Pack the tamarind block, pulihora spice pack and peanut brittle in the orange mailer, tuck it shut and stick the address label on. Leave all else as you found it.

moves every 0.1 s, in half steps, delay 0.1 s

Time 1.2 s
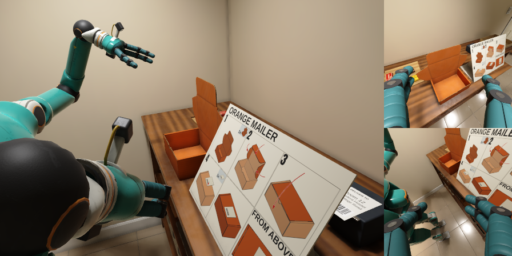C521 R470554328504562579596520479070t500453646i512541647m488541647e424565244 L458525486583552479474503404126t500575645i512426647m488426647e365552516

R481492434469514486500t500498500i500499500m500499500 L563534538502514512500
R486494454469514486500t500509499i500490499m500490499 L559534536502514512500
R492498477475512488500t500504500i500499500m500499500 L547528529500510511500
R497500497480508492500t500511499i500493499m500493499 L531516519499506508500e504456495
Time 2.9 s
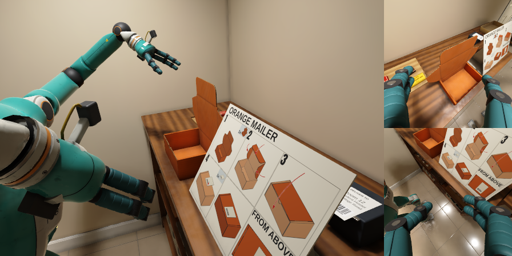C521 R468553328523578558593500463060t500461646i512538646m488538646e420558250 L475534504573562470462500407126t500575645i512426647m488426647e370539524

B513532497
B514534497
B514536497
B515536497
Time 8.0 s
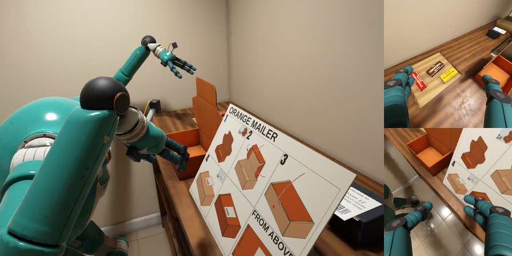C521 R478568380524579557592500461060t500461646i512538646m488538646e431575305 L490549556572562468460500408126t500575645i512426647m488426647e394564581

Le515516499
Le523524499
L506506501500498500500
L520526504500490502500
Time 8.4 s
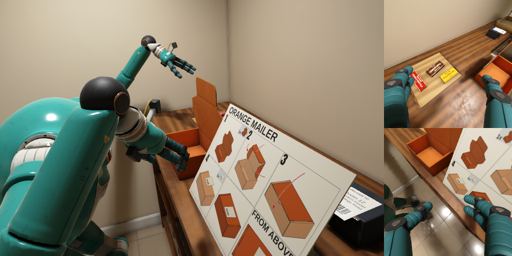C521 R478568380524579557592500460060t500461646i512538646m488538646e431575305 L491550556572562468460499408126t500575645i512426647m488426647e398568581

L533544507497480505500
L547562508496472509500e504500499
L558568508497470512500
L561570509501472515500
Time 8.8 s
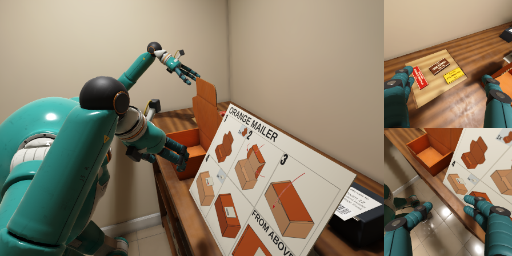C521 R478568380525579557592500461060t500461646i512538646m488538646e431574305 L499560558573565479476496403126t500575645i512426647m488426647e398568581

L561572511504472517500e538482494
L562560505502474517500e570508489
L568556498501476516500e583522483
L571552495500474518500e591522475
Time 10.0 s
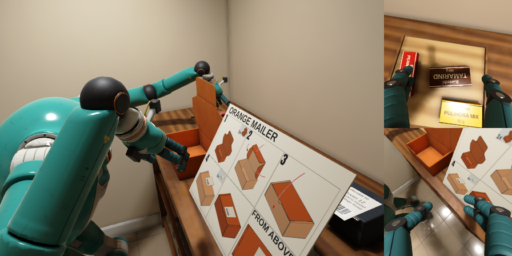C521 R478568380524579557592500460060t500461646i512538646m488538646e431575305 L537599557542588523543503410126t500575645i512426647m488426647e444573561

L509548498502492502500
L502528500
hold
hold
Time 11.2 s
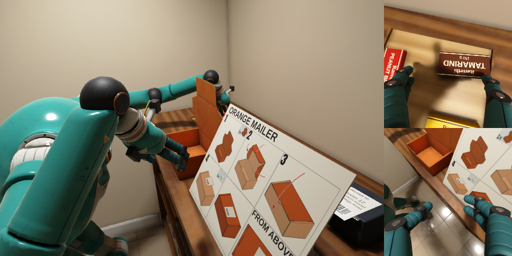C521 R479568380524579557592500460060t500461646i512538646m488538646e431575305 L543606554540588525545504411126t500575645i512426647m488426647e449575556

L500500500
hold
L504500499
L522500493500502500500
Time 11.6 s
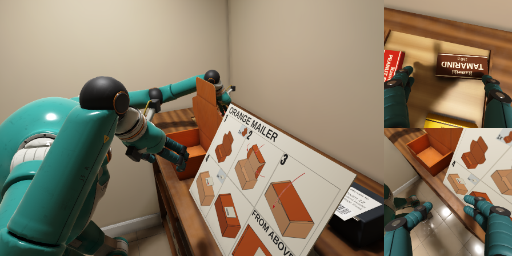C521 R478568380524579557592500461060t500461646i512538646m488538646e431575305 L543606554541588524545504411126t500575645i512426647m488426647e450575556

L540500486500504500500
L549500484500504500500
L545500483500504500500
L527500489
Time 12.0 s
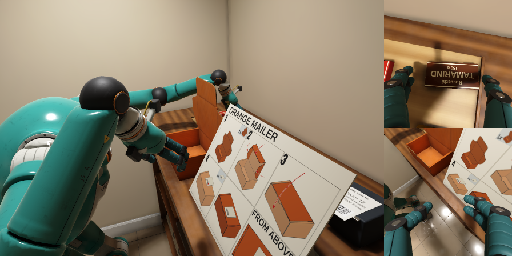C521 R478568380524579557592500460060t500461646i512538646m488538646e431574305 L552606551541588523543504410126t500575645i512426647m488426647e455574550

hold
hold
hold
hold
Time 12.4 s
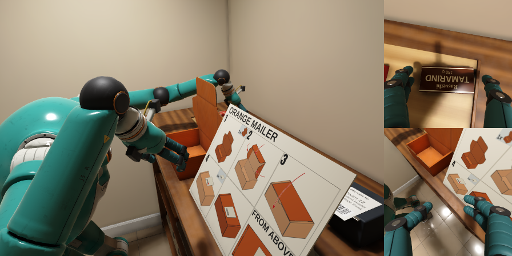C521 R478568380524579557592500461060t500461646i512538646m488538646e431574305 L554606550541588523542504409126t500575645i512426647m488426647e458573546

L500504502500498500500
L499508504
L500512502500498500500
L500512500
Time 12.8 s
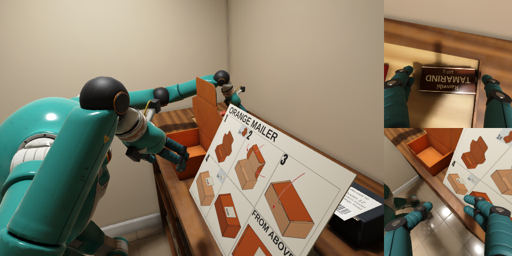C521 R478568380524579557592500461060t500461646i512538646m488538646e431575305 L554607551541588523543504410126t500575645i512426647m488426647e458573546

L500512500
L500512500
L500512500
L500512500
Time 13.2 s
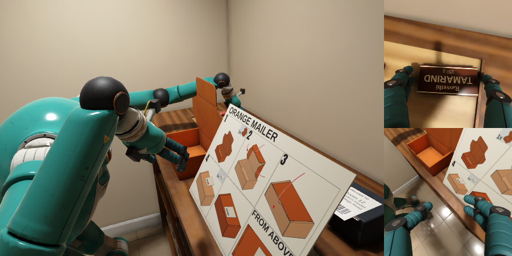C521 R478568380524579557592500461060t500461646i512538646m488538646e431575305 L554610551541588524543504410126t500575645i512426647m488426647e458574546

L500510500
L500510500
L500512500
L500512500
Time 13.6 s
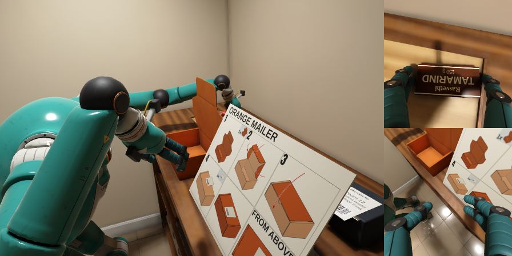C521 R478568380525579557592500461060t500461646i512538646m488538646e431575305 L554612551541588523543503410126t500575645i512426647m488426647e457576547

L500498500
hold
hold
hold
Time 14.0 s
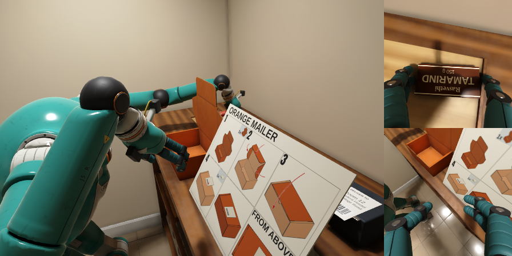C521 R478568380524579557592500461060t500461646i512538646m488538646e431575305 L554612551541588523543503410126t500575645i512426647m488426647e457576547

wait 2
Lt500495500i500505500m500505500
hold
Lt500495500i500505500m500505500
Lt500495500i500504500m500504500
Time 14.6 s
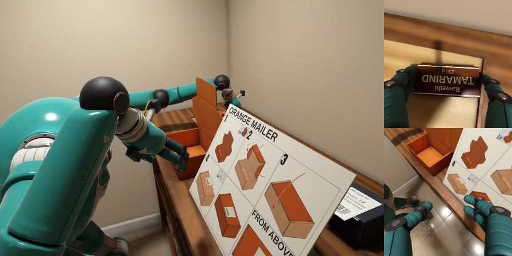C521 R478568380524579557592500461060t500461646i512538646m488538646e431575305 L554611551541588523543504410124t500572645i512431647m488431647e457575546

Lt500499501i500505500m500505500
Lt500500501m500499500
Li500504500m500498500
Li500504500
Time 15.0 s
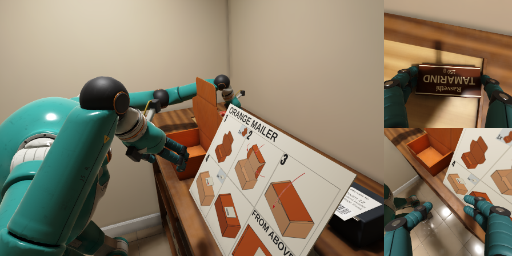C521 R478568380524579557592500461060t500461646i512538646m488538646e431575305 L554611551541588523543504410120t500572645i512436647m488433647e457575546

Li500504500
Lt500495501i500502501m500503501
Lt500492502i500503501m500505501
Li500504501m500505501
L500500502i500505501
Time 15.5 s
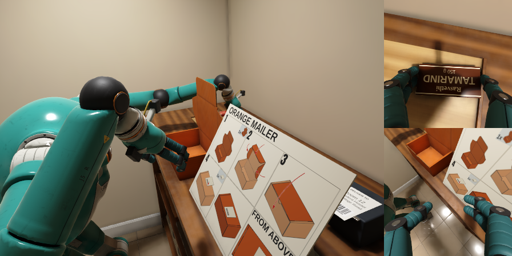C521 R478568380524579557592500461060t500461646i512538646m488538646e431575305 L554611551541588523543504410118t500570646i512437647m488434647e457575547

L500498502i500506501m500503501
L494484501t500492502i500507501m500504501
L484464501t500491502i500507501m500504501
L462450498503502497500t500491502i500505501m500507501
L431448495503504495500t500491501i500504500m500510501
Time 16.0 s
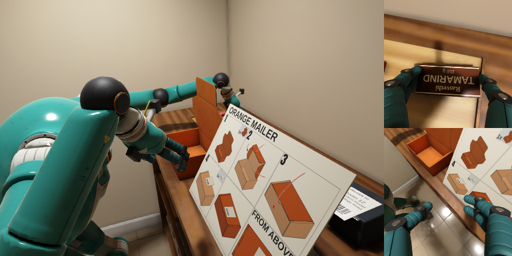C521 R478568380524579557592500461060t500461646i512538646m488538646e431575305 L552608551541588524544504410112t500567647i512443648m488434647e456574548

L407458494503506495500t500490501i500505500m500513502
L395470494505506495500t500489501i500507500m500514502
L393480491505506497500t500486502i500508501m500515502
L394484489502506498500t500485502i500509501m500516502
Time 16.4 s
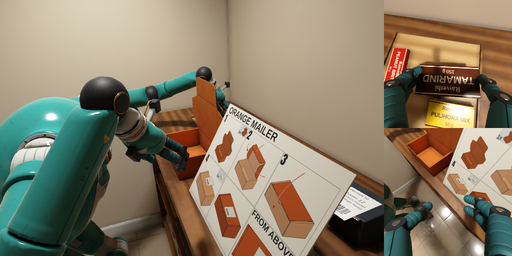C521 R478568380524579557592500461060t500461646i512538646m488538646e431575305 L534599550546585525541505409111t500567646i512444647m488435647e442573563

L392486487500506500500
L393486485499508504500t500483502i500510500m500517502
L394484481499508506500t500482502i500511500e430472532
L396484478498508508500t500481502m500518502
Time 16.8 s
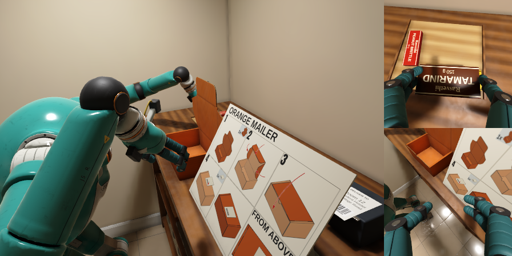C521 R478568380524579557592500461060t500461646i512538646m488538646e431575305 L511595547548584524536506407110t500567645i512444647m488435647e425569574

L400482470496508507500
L403480458495508505500
L416476443493508503500
L440474426490506500500
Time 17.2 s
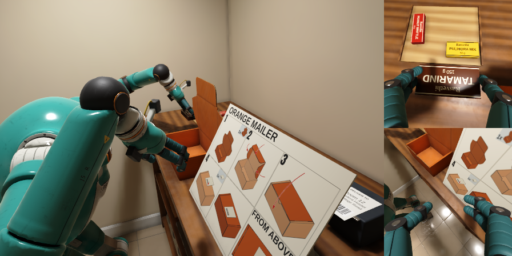C521 R478568380524579557592500461060t500461646i512538646m488538646e431575305 L489591540547586520530506405110t500567645i512444647m488435647e410560579

L468474411490504500500
L493476400
L511476394e635506445
L519478392500500502500e622472436
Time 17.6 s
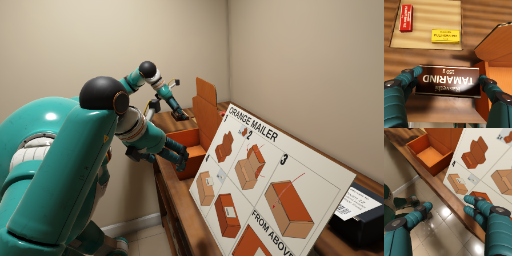C521 R478568380524579557592500460060t500461646i512538646m488538646e431574305 L481585519547587514527501404110t500566645i512444647m488435646e428561572

L523480394e606452427
L524484397502500502500e593444422
L526494397502500502500e579440419
Re498498500 L528508398502500502500e565442418
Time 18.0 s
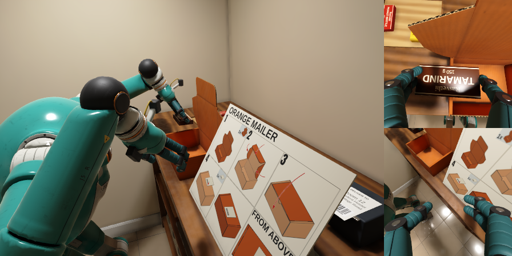C521 R478568380524579556592500460060t500461646i512538646m488538646e431574305 L485582498546587515528502404110t500566645i512444647m488435646e445553560

L526532407500500502500e552456421
L521558421500500502500e541474433
L515578440500500502500e536504448
L510594461e532536468
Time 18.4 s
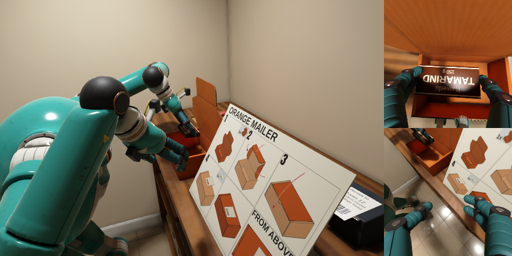C521 R478568380524579557592500461060t500461646i512538646m488538646e431574304 L492591476545588517529504404110t500566645i512444647m488435646e460544539

L507588479
L502568492
L498540498
hold
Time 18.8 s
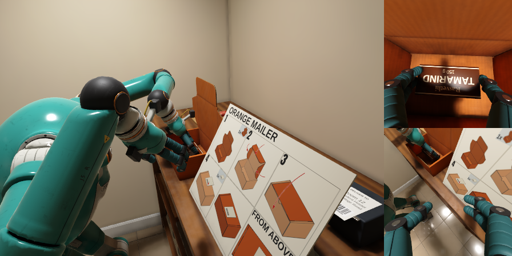C521 R478568380524579557592500460060t500461646i512538646m488538646e431574304 L493607472544588517528504404110t500566645i512444647m488435646e463552537

hold
hold
L500502500
L500508500
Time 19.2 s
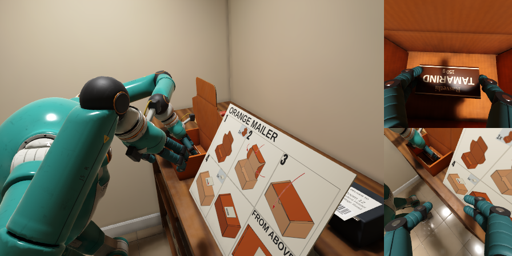C521 R478568380524579557592500461060t500461646i512538646m488538646e431574304 L493609472544588517528504404110t500566645i512444647m488435646e463553537

L500510498
L500510498
L500510500
L500510502
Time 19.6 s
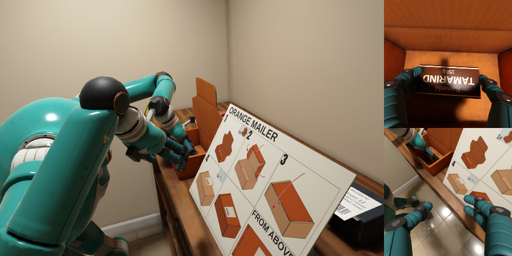C521 R478568380524579557592500461060t500461646i512538646m488538646e431574304 L493612472544588517528504404110t500566645i512444647m488435646e463554537

L500498500
hold
hold
hold
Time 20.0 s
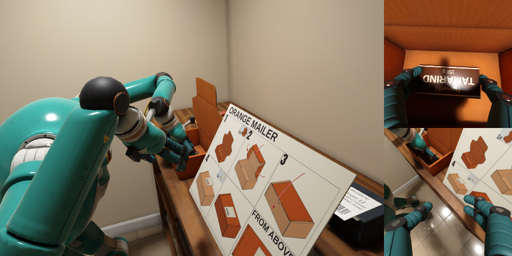C521 R478568380524579557592500461060t500461646i512538646m488538646e431574304 L493612472544588517528504404110t500567645i512444647m488435646e463554537

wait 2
L500500500t500485502i500510501m500515502
Lt500494501i500504500m500506501
Lt500501500i500499500m500499500
Lt500502500i500498500m500498500
Lt500503500i500496500m500497500
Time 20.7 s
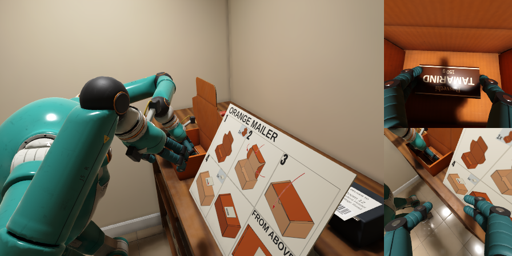C521 R478568380524579557592500461060t500461646i512538646m488538646e431574304 L493612472544588517528504404113t500569645i512443647m488433646e463555537

Lt500504500i500495500m500496500
Lt500508500i500487500m500493500
Lt500505500i500487500
Lt500502501i500489500
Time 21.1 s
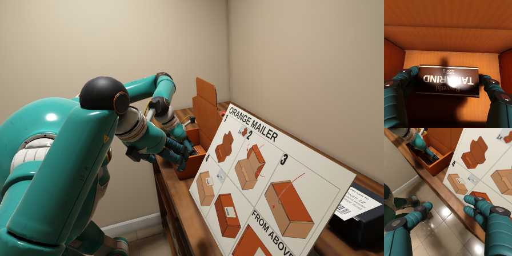C521 R478568380524579557592500461060t500461646i512538646m488538646e431574304 L493612472544588517528504404126t500575645i512434647m488427646e463554537

hold
Li500498500
hold
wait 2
L500474502t500492500i500508500m500509501
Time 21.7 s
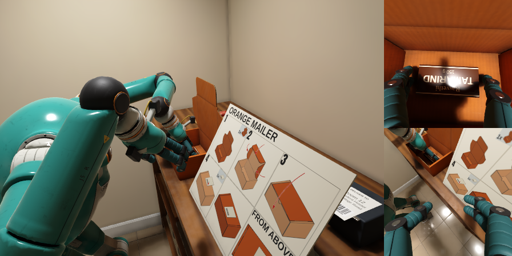C521 R478568380524579557592500461060t500461646i512538646m488538646e431574304 L493612472544588517528504404126t500575646i512426647m488426646e463554537

L500444502t500488500i500512500m500513501
L497418505t500489499i500511499m500512500
L496404509t500491499i500510499m500510499
L496400518t500493500i500511500m500510500e475438513
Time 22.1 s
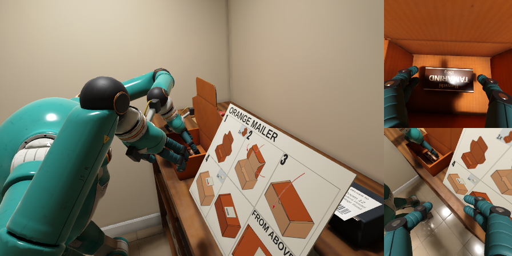C521 R478568380524579557592500461060t500461646i512538646m488538646e431574304 L493601473544588516528504404110t500564646i512437647m488437647e462549538

L492402527t500494500i500512500m500511500e460424522
L486414546500498502500t500494500i500512500m500512500e452438535
L480434565t500494500i500512500m500511500e446466550
L474472582500498502500t500493500i500512500m500512500e438492568
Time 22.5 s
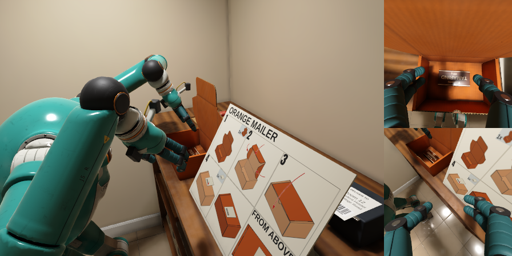C521 R478568380524579557592500461060t500461646i512538646m488538646e431574304 L491580479544588516529504404090t500557646i512450647m488450647e454535543

L472506592502498502500t500492500i500505500m500510500
L473526595502498502500t500491500i500505500m500505500
L478534593t500491500i500504500m500504500
L485534597502500502500t500491500
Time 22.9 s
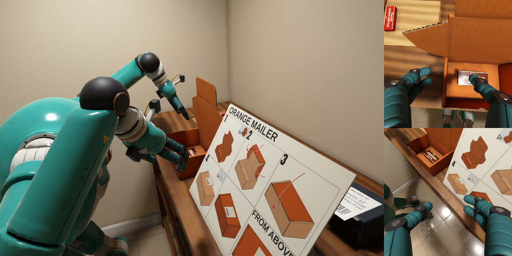C521 R478568380524579557592500461060t500461646i512538646m488538646e431574304 L484579501542589517530504405069t500546646i512460647m488461647e434538564

L491528598t500501500i500502500m500503500
L499524600502502500500t500495499i500507499m500507499
L505520601502504500500t500499500i500501500m500501500
L511516603502504500500t500491499i500505499m500504499
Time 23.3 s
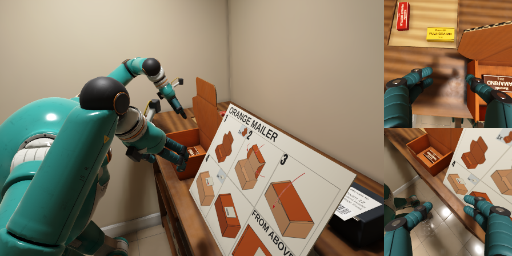C521 R478568380524579557592500461060t500461646i512538646m488538646e431574304 L482585520542589517529505404061t500542646i512464646m488465647e418541573

L517512600502504498500t500497500i500498500m500497500
L525508600502504498500
L532506597502504498500
L546506592503504497500
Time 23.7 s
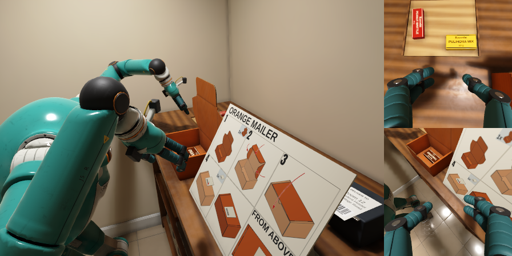C521 R478568380524579557592500461060t500461646i512538646m488538646e431574304 L487588546542589517525507404055t500537645i512465646m488465646e400542577

L560504583501502496500
L575500568498500498500
L587498554498498498500
L587502554498494500500e568508488
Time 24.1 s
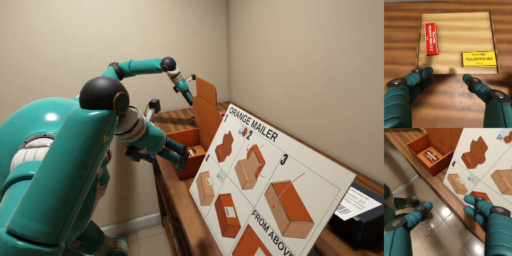C521 R478568380525579557592500460060t500461646i512538646m488538646e431574304 L501589563544588516524506403056t500537645i512464646m488464646e407545577

L581506562500488500500e567510486
L575508569502486500500
L568522572503486503500
L560544564503486503500
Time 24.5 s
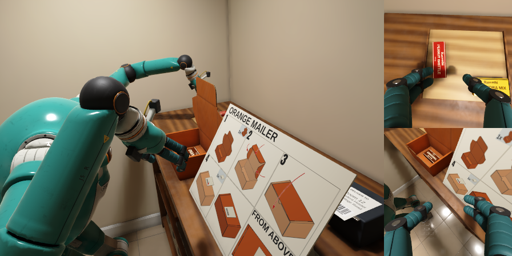C521 R478568380525579557592500460060t500461646i512538646m488538646e431574304 L516590576542589519531506405056t500537645i512464646m488464646e418547574

L546564551502488502500
L529562529502492502500
L512550511
L504526501
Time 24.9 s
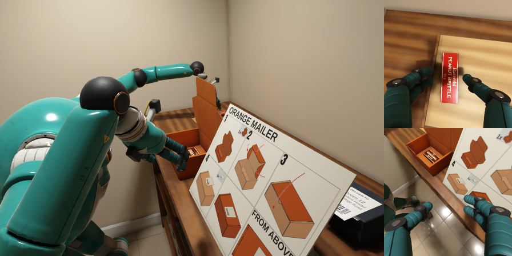C521 R478568380524579557592500460060t500461646i512538646m488538646e431574304 L526601587537590523538508408056t500537645i512464646m488464646e429553571

L500508498
hold
hold
L500502498
L501504496
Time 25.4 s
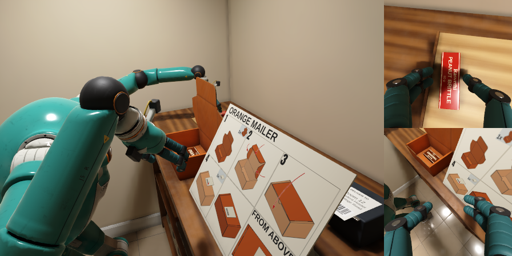C521 R478568380524579557592500461060t500461646i512538646m488538646e431574304 L526605587537590524539508408056t500537645i512464646m488464646e430554571

L502506492
L502508492500502500500
L501510496
L498512500
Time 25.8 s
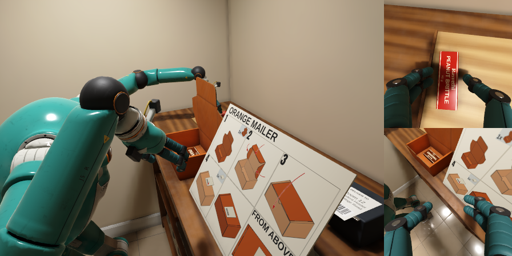C521 R478568380524579557592500461060t500461646i512538646m488538646e431574304 L526606586538590524538508408056t500537645i512464646m488464646e430555571

L498512500
L500512500
L502510500
L500510500
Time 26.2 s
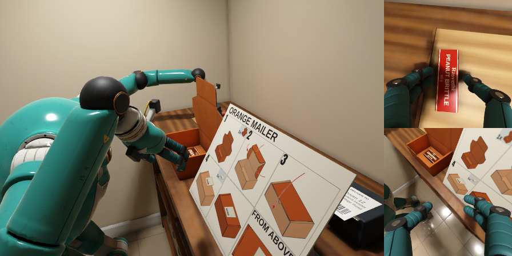C521 R478568380524579557592500461060t500461646i512538646m488538646e431574304 L526609586538590523538508408056t500537645i512464646m488464646e430556571

L500512500
L500512500
L500512500
L500512500
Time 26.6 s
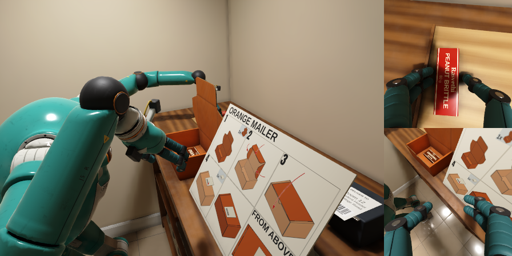C521 R478568380524579557592500461060t500461646i512538646m488538646e431574304 L526611586538590523538508408056t500537645i512464646m488464646e430556571

L500512500
L500500500
Lt500501501
hold
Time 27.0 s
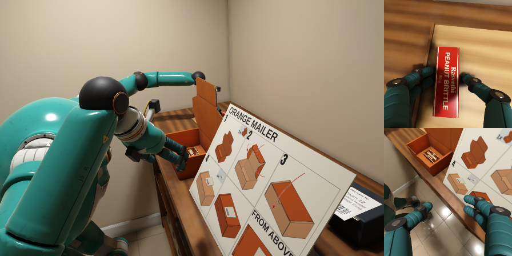C521 R478568380524579557592500461060t500461646i512538646m488538646e431574304 L526612586538590523538508408056t500537645i512464646m488463646e430557571

hold
Lt500501500
hold
Lt500495500i500505501m500505501
Lm500505500
Lt500495500i500505500m500505500
